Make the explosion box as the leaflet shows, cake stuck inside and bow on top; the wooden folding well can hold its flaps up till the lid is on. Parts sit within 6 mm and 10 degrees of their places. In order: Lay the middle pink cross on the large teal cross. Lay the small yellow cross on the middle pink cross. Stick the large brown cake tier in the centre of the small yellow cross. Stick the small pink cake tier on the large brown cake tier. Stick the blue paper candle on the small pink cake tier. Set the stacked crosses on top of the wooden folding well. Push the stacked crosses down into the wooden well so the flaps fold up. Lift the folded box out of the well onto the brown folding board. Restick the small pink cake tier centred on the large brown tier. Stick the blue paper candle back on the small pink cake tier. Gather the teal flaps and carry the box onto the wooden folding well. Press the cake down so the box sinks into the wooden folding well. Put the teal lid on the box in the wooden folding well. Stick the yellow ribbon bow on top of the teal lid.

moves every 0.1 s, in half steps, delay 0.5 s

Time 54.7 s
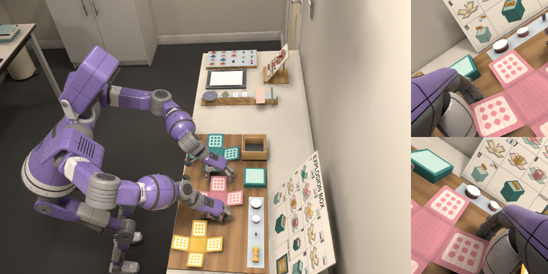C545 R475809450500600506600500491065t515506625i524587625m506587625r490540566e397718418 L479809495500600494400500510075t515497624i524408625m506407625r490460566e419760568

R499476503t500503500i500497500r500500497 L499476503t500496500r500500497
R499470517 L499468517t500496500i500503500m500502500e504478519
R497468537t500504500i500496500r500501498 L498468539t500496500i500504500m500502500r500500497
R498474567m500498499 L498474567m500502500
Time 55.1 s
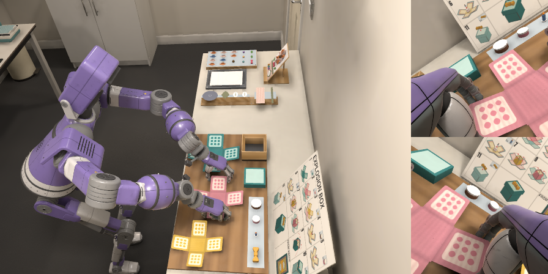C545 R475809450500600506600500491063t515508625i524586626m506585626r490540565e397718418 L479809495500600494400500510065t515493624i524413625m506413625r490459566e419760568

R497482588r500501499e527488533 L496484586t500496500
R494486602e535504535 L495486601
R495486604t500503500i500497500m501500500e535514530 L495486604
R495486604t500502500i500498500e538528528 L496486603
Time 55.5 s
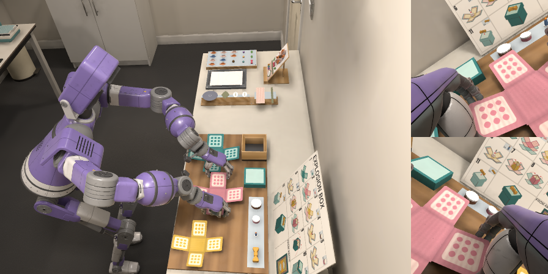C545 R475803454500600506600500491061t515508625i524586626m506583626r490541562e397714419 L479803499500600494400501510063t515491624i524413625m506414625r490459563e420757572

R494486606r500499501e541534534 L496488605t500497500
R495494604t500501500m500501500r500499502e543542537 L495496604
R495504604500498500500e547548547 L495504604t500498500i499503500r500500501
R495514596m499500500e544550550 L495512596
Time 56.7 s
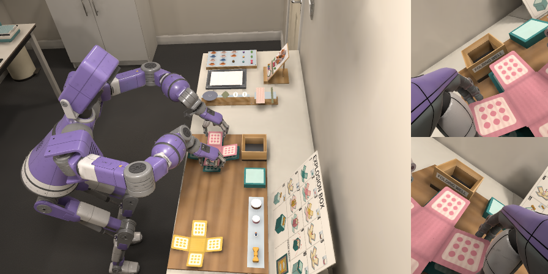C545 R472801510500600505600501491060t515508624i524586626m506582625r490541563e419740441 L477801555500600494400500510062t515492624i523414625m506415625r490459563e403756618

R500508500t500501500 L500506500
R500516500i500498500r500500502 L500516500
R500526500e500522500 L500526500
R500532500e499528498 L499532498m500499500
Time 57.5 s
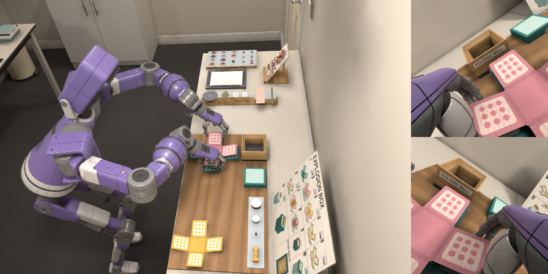C545 R472804511500600505600500491061t515508624i523586626m507583625r490540564e419745440 L477805556500600494400500510062t515492624i524414625m506416625r490459563e402757618

R500500500 Lr500500499
Lr500500498
hold
Rt500501500i500499500 Lt500498500i500502500r500500499
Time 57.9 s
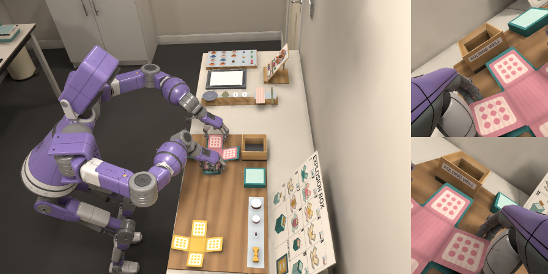C545 R472809510500600505600500491061t515508624i523586626m507583625r490541564e419749440 L477809556500600494400500510063t515492624i524414625m506415625r490459564e402759618

R499498503t500501500i500499500 L499498498t500499500i500501500r500500501
R500498504502500499500t500499500i500501500m500501500 L498496497t500501500i500499500m500499500
R500498504t500498500i500502500m500502500 L500496496t500502500i500498500m500498500
R500498504502500499500t500497500i500503500m500503500e499510498 L500498496498500501500t500503500i500497500m500497500
R500498504503500501500t500497500i500503500m500504500e498510497 L500498496t500503500i500497500m500496500
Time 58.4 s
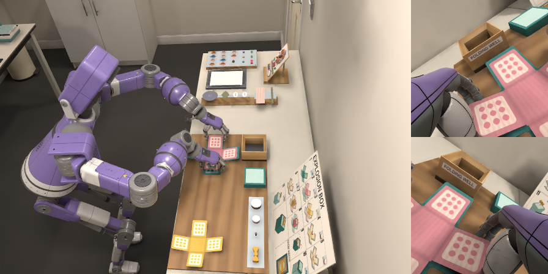C545 R472809510500600505600500491061t515508624i523586626m507583625r490541564e419749440 L477809556500600494400500509062t515492624i524414625m506415625r490459562e402759618

Rt500497500e498508497 L501498497t500503500r500500501
R501496502502500499500 L500494496497500499500
R500488504m500503500 L500486496m500499500r500500502
R500468504502500499500r500500501e502474499 L498468497
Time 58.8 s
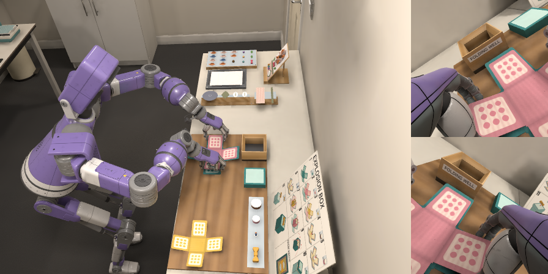C545 R472808511501600506600500491065t515506624i523588626m507584625r490541564e419750441 L476809555499600494400500509066t515493624i524412625m506414625r490459563e402759618

R502460503502496499500e502460499 L495460496498496501500
R507468500502488499500r500500502e500456496 L491468496498488501500r500500501
R512480497503480501500e497460490 L484480493498480501500
R516490495501474502500e493468485 L479490492500474500500
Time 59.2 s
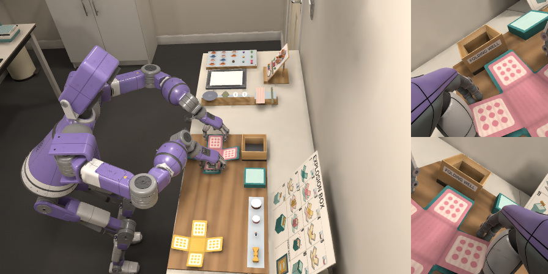C545 R472807512501600508600500491070t515504624i523590626m507588625r490541564e419751440 L476807554499600492400500509071t515496624i524410625m506411625r490459564e402759618

R517492497500472500500e494474490 L475492489500470500500
R518494499502470499500 L473496490500470500500
R518494499502468499500 L473496490500470500500
R515500498501468502500 L472500489500468500500
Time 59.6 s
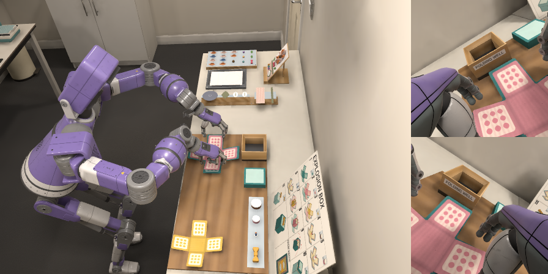C545 R474801513500600509600500500071t515503624i523590626m507590625r490540566e418742439 L474800553500600491400500500071t515496624i524410625m506410625r490459566e403756618

R516496500500470500500 L474496488500468500500
R517496501500470500500 L476496487500470500500
R514496503500474500500 L478496487501474502500
R509496504500482500500 L485498490501482502500e513496483
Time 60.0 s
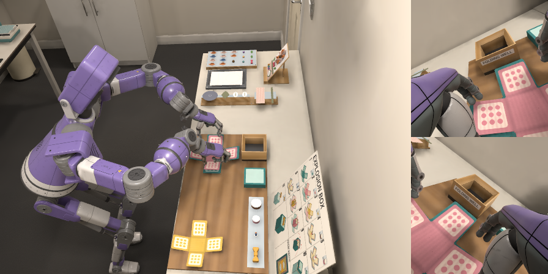C545 R477799512498600509598499522071t515503624i523590626m507590625r490541566e417739437 L468799551502600491402500478071t515496624i524410625m506410625r490459566e404757616

R505498501500490500500 L491500493500490500500
hold
R500500500500498500500
hold
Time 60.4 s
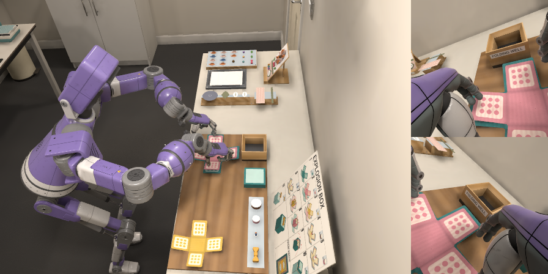C545 R481798512496600509590500543071t515503624i523590626m507590625r490541566e417738437 L463798549504600491410500457071t515496624i524410625m506410625r490459566e407758611

hold
B500499498
B501497490
B503493476
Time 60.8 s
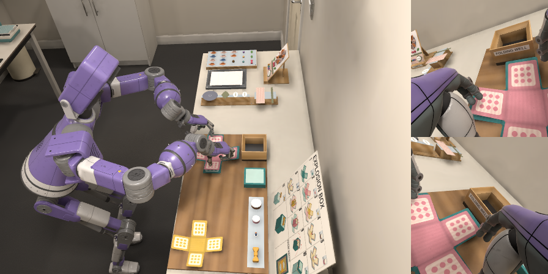C545 R481798513496600509588500547071t515503624i523590626m507590625r490541566e417739437 L462798548505600492412500453071t515496624i524410625m506410625r490459566e408758610

B505489462
B507485450
B508482440
B508480433
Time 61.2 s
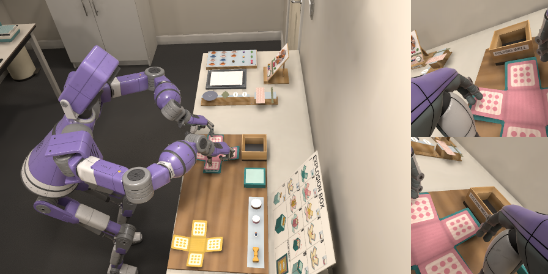C545 R481798510496600508589500546071t515503624i523590626m507590625r490541566e417739436 L463798546505600491411500454071t515496624i524410625m506410625r490459566e410758608

B509478428
B509477424
B509477425
B508479431
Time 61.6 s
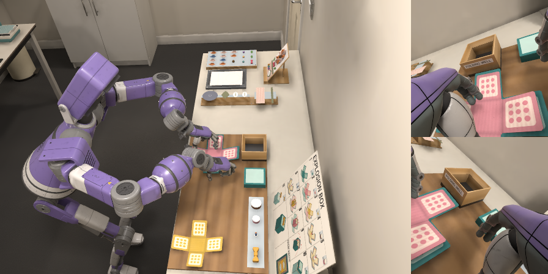C545 R481798483497600509594500533071t515503624i523590626m507590625r490541566e407739418 L468798520503600491406500467071t515496624i524410625m506410625r490459566e424758589

L499498503 B508481436
B507484446
B505487457
B503491469
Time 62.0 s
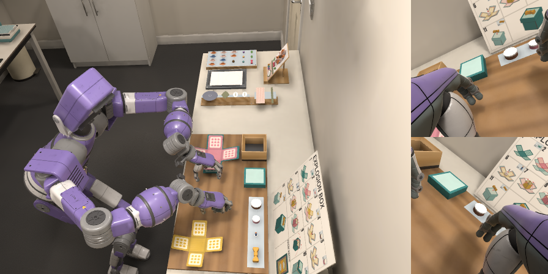C545 R473798439499600510599500512071t515503624i523590626m507590625r490541566e386739393 L468798479501600491401500488071t515496624i524410625m506410625r490459566e441758557

B502496484
L501500502500500500500
hold
hold
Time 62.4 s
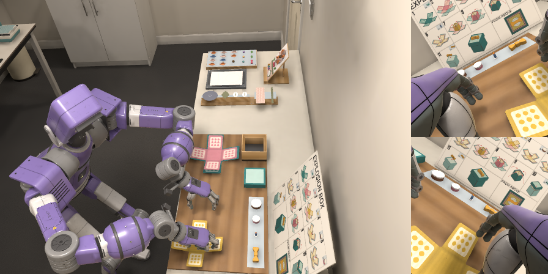C545 R461798409501600510600500495071t515503624i523590626m507590625r490541566e367739377 L463798448500600491400500505071t515496624i524410625m506410625r490459566e448758529

hold
hold
hold
R498510497t500499500i500502500m500502500 L498510497t500501500i500499500m500498500
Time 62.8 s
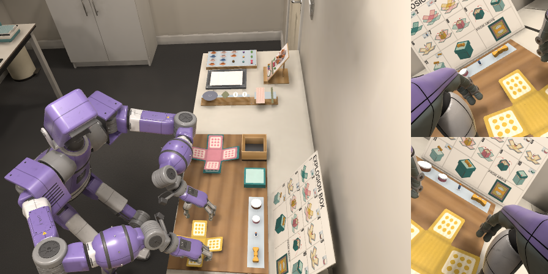C545 R458798404501600510600500492071t515503624i523590626m507590625r490541566e364739375 L461798444499600491400500508071t515496624i524410625m506410625r490459566e449758525

R493522492500502500500 L496522493500502500500
R492538491i500501500 L496538493
R495548491500502500500 L496548493498502501500
R498542497 L498542497
R499530498 L500528500
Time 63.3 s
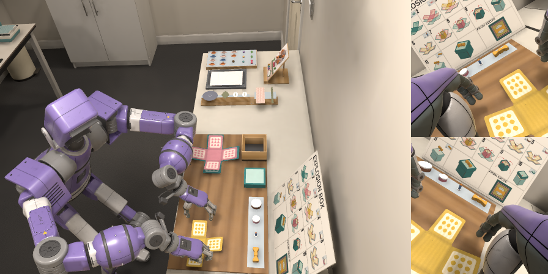C545 R458798404501600509600500492071t515503624i523590626m507590625r490541566e364739375 L461798444499600491400500508071t515496624i524410625m506410625r490459566e449758525

R500514500 L500514500
hold
R500500500
hold
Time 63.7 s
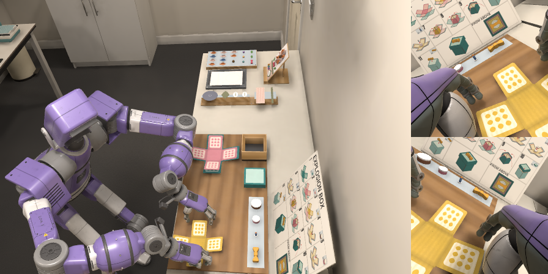C545 R457807402501600510600500491074t515502624i524591626m507591625r490541566e363742374 L460807442499600490400500509073t515497624i524409625m506409625r490459566e448763524

Rt500503500i500498500m500497500 Lt500497500i500504500m500503500
Rt500509500i500492500m500491500 Lt500491500i500509500m500509500
Rt500504500i500499500m500496500 Lt500497500i500502500m500501500
Rt500505500i500498500m500498500r500500499 Lt501495500i500502500m500502500r500500498
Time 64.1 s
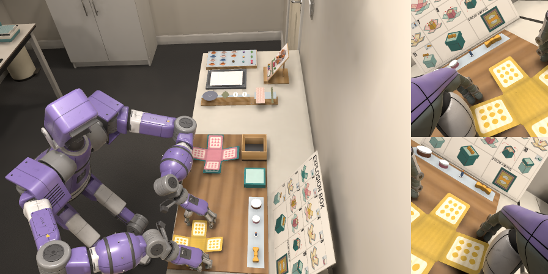C545 R457809402501600510600500491074t515502624i524591626m507591625r490541566e363743375 L460809442499600490400500509073t515497624i524409625m506409625r490459566e448764524

Rt500501500i500499500m500498500r500499500 Lt500497500i500504500m500503500r500501500
Rt500504500i500496500m500495500 Lt500495500
Rt500504500i500496500r500500501 Lt500496500i500505500m500505500
Rt500504500i500496500m500496500 Lt500499500i500501500m500501500
Ri500496500 Lt500496500i500502500m500501500r500499499
Rt500504500i500498500m500498500r500500499 Lr500500498
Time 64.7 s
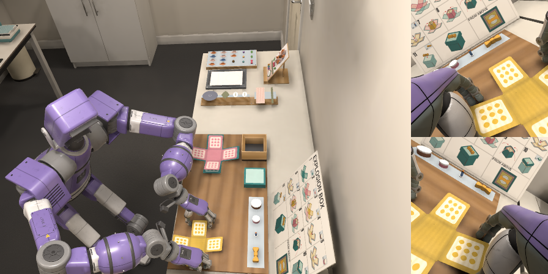C545 R457809402501600510600500491063t515509624i524588626m507586625r490541566e363743375 L460809442499600490400500509063t515491624i524414625m506413625r490459565e448764524

R500498500r500500497 L500498500i500503500m500502500r500500497
R500488500t500504500i500499500m500498500 L500488500i500504500r500500497
R498478501i500498500r500500497 L501478502t500497500
R494472506500504500500i500497500m500498500r500500497 L501472506500506500500t500496500m500501500r500499498e505480509
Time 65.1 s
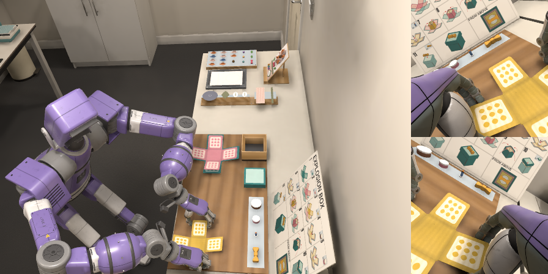C545 R457809402501600510600500491054t515513624i523583626m507581625r490540566e363743375 L460809442499600490400500509055t515488624i524418625m506418625r490460566e448764524

R487470513500510500500t500504500r500501498 L502470511500512500500i499504500e506476517
R477478523500518500500m500498500r500501498 L501478518500518500500m500501500
R468488533500526500500e493494497 L504488526500524500500
R463494539500530500500t500502500m500499500e493500497 L503494528500530500500
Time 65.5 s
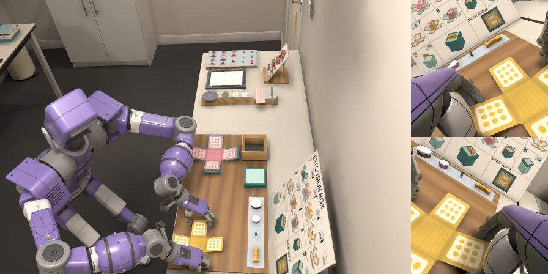C545 R457808402501600510600500491051t515514625i524582626m507579625r490540564e363742374 L460808442499599490400500509053t515487624i524419625m506419625r490460562e448763524

R462496542501530502500i500498500r500500501 L503494528500532500500
R462496542501530502500t500501500m500501500r500500502 L502494527500530500500
R465494542500530500500i500499500 L502496527500530500500
R466494541500530500500r500499502 L503494524500528500500
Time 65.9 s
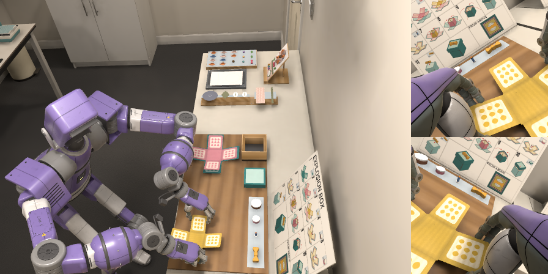C545 R453803406502600509598500481050t515515625i524582626m507578625r490541561e361739373 L461803445498600490402500519052t515487625i524419625m506420625r490459561e449759531

R471494536498526501500t500501500 L502494520500524500500
R477496528498518501500 L501496513500520500500
R487498517500510500500r500500501 L500498507498512501500
R493500509501506502500 L499500503
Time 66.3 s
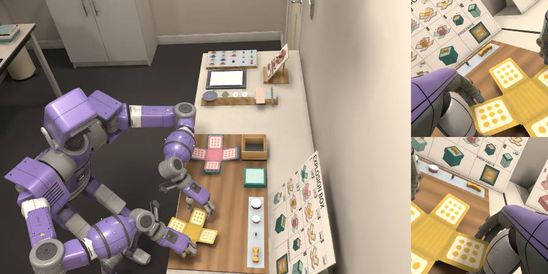C545 R445802414504600509591500459051t515514625i524582626m507578625r490541562e362739374 L461801451496600491409500541052t515487625i524419625m506420625r490459561e447757543

R498500501501502502500 L500500500501502502500
R500500500i500498500m500499500 L500500500
L500500500
hold
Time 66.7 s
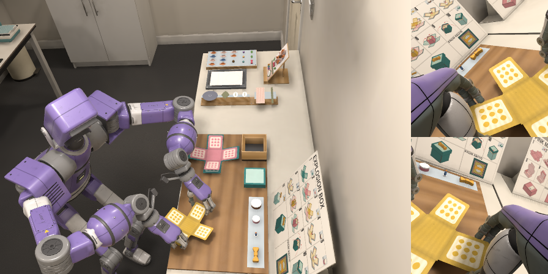C545 R439800421506600507583499445051t515514625i524582626m507579625r490540563e366738376 L462800455495600492417500555052t515487625i524419625m506420625r490459561e446756549

hold
B500502504
Ri500499500 B501506514
B501512528
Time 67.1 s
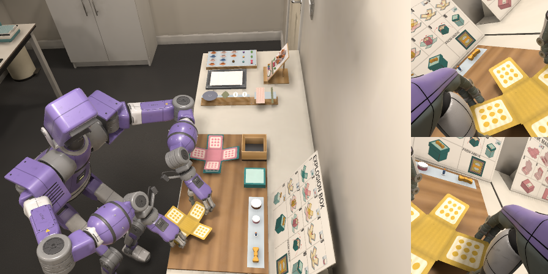C545 R439800422505600508582500443051t515514625i524582626m507578625r490540564e366738376 L461800455494600492418500557052t515487625i524419625m506420625r490459561e446756549

B502518542
B502524554
B503528564
Rr500500501 B503531570
B503533574
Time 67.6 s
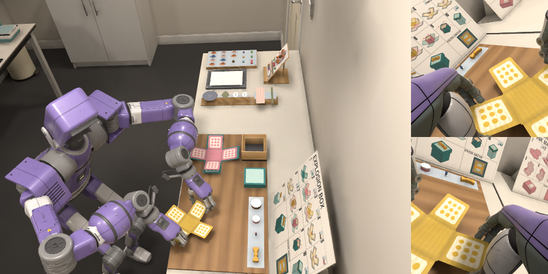C545 R441800426505600508584500446051t515514625i524582626m507578625r490540564e372738380 L463800460494600492416500554052t515487625i524419625m506420625r490459561e445756556

B502531572
B502530569
B502527563
B502523553
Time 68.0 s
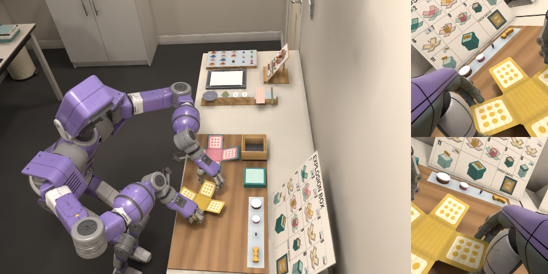C545 R457800455504600509592500461051t515514625i524582626m507578625r490540564e399738399 L473800492496600491408500539052t515487625i524419625m506420625r490459561e438756586

B502518541
L499500498502500499500 B502511526
B501505512
R501500497502500499500
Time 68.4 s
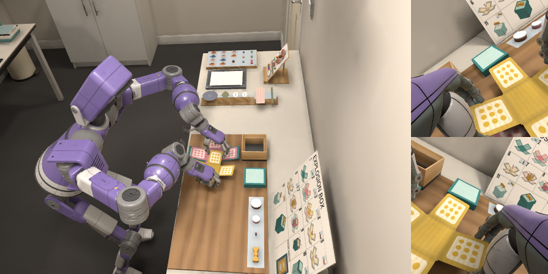C545 R470800494502600509598500481051t515514625i524582626m507578625r490540565e424738426 L478800533498599490402500519052t515487625i524419625m506420625r490459561e424756617

hold
hold
hold
hold
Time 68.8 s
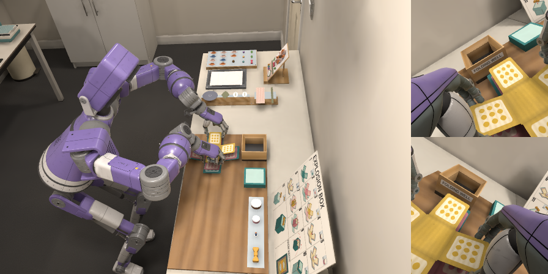C545 R473800515501600509600500492051t515514625i524582626m507578625r490540565e433738440 L477801555499600490400500508052t515487625i524419625m506420625r490459561e416756629

R499508498 L499508498
R497520495 L497520495
R496530493 L498532492
R498534492 L498536492
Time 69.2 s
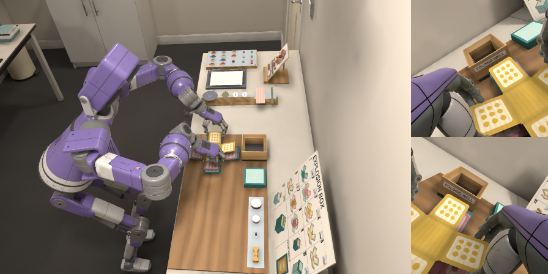C545 R473800515501600510600500492051t515514625i524582626m507578625r490540565e432738439 L477801555499600491400500508052t515487625i524419625m506420625r490459561e416756629

R499530494 L497528495
R499522498 L499522498
R500512500
R500504500 L501504502
hold
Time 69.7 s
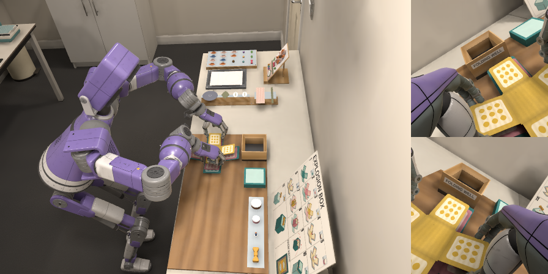C545 R473805514501600510600500492051t515514625i524582626m507578625r490540565e432740438 L476805554499600491400500508052t515487625i524419625m506420625r490459561e417759628

hold
hold
hold
Rt500501500 Lt500497500i500502500
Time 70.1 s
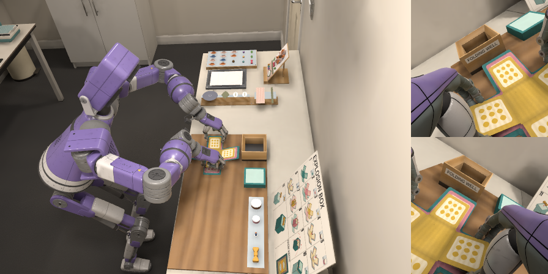C545 R473809513501600510600500492051t515514625i524582626m507578625r490540565e432742439 L476809553499600491400500509052t515487625i524419625m506420625r490459561e416760628

R500498500t500501500i500499500 L500498500t500499500i500501500
Rt500499500i500501500m500501500 Lt500501500i500499500m500499500
R500498500t500498500i500502500m500502500 L500498500t500502500i500498500m500498500
R500498500t500497500i500503500m500503500 L500498500t500502500i500498500m500497500
R500496500t500497500i500503500m500503500 L500496500t500503500i500497500m500497500
R500494500t500496500m500504500 L500494500i500498500m500497500
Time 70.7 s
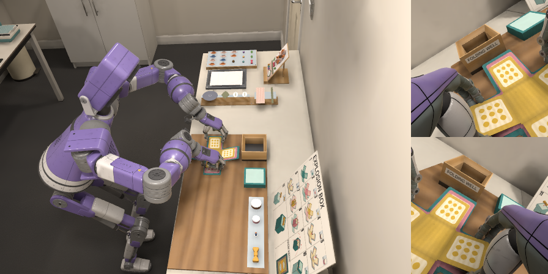C545 R473809513501600510600500492051t515514625i524582626m507578625r490540565e432742438 L476809553499600491400500508053t515487625i524419626m506420625r490459561e416760628

R500488500i500501500 L500488500
R502472499m500504500 L499470503
R507460491i500499500r500500501 L500454512m500499500r500500502
R521464476498498501500 L500454535503498501500r500501504
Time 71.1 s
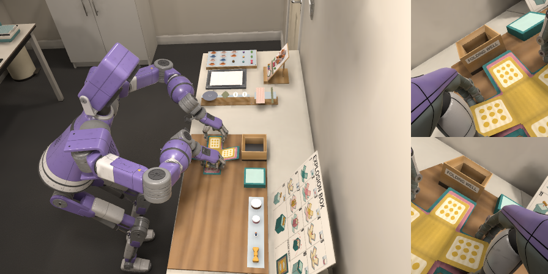C545 R472808513501600510600500492056t515511625i524585626m507580625r490540565e432742438 L476808553499600491400500509057t514489625i524417626m506418625r490459561e416760628

R536478459497494499500e481492469 L499464561507494500500e471468534
R553490440497492499500e476498463 L499470584507492500500r500500503
R564496424496492500500e473500463 L499470599507492500500
R570498418496492500500e475500466 L499470596509494499500r500500501e448476538
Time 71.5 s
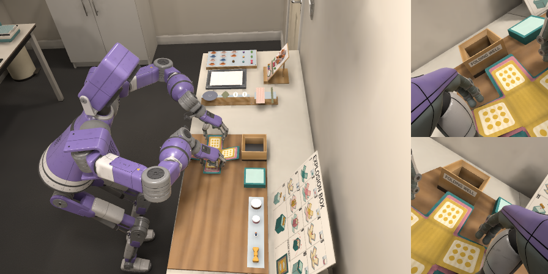C545 R473803512501600510600500492061t515508625i524585626m507585625r490540565e432738437 L476803554499600491400500508060t514491625i524415626m506416625r490459561e416757629

R572498417496490500500e477500470 L500474586509494499500
R570500418496490500500 L499486561505494501500
R573492419495492499500 L500486539
R570498418495492499500 L500494519
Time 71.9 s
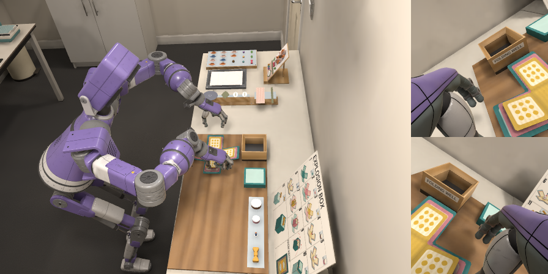C545 R483800501500600507600500496061t515508625i524585626m507585625r490540566e427737430 L476795571499600495400500504061t514491625i524415626m506415625r490460565e408751637

R568496419495490499500 L500498504
R564496424495490499500
R559498434496492498500e507512508
R540500455497496499500e507516508
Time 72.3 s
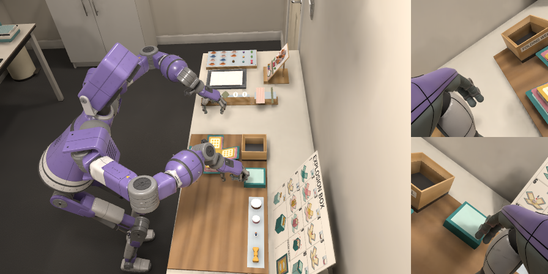C545 R499799483499600504600500503061t515508625i524585626m507585625r490540566e423736426 L476791585500600499400500500061t514491625i524415626m506415625r490460566e400748642

R525500468497498499500e507506508
R512498486e505504504
Re500502500
hold
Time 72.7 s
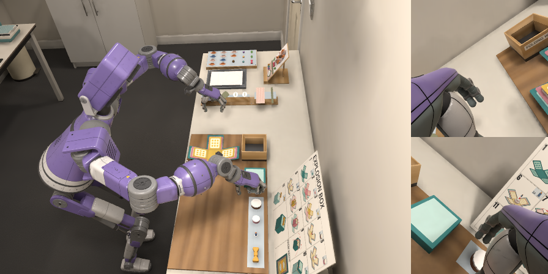C545 R513798467500600501599500510061t515508625i524585626m507585625r490540566e424737427 L476791586500600500400500500061t514491625i524415626m506415625r490460566e400748642

hold
R501512502500498500500t500501500i500498500m500497500
R502526503t500503500i500499500m500498500
R500540504t501516499i499493500m500492499r500500498
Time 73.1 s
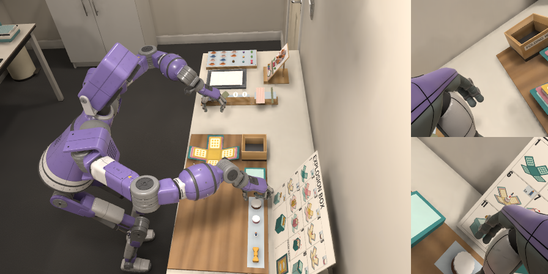C545 R516798462500600500599500511061t515508625i524585626m507585625r490540566e425739427 L476791586500600500400500500061t514491625i524415626m506415625r490460566e400748642

R501544502t500502500i500499500m500499500r501500500
R500538500t500511498i499493499m500494499r500500499
R500530500t499494500i500502500m500503501r500500501
R500516500t500495500i500502500
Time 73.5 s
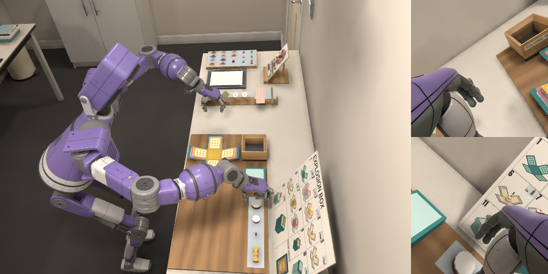C545 R516801463500600500599500512059t515509625i524584626m507584625r490540566e425740428 L476791586500600500400500500061t514491625i524415626m506415625r490460566e400748642

hold
hold
hold
Rt500503500i500497500m500497500
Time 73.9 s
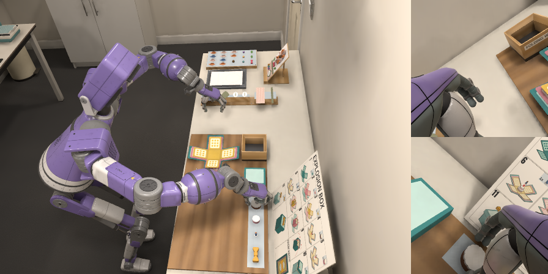C545 R516809463500600500599500512045t515519624i523578625m507579625r490540565e426743429 L476791586500600500400500500061t514491625i524415626m506415625r490460566e400748642

Rt500509500i500492500m500491500
Rt500512500i500488500m500487500
Rt500504500i500495500m500495500
Rt500505499i500497499m500498499r500500499
Rt500506499i500499499m500499499r500500497
